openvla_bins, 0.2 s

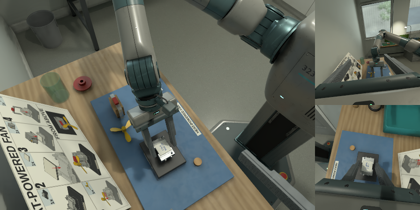R 17 127 681, 20 78 59, -87 42 -26, 60. L 79 117 315, -58 -62 53, 81 -50 30, 128. Camera 724, 0 -52 -85

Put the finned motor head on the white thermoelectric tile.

128 122 120 130 128 128 119 128 128 128 128 128 128 255
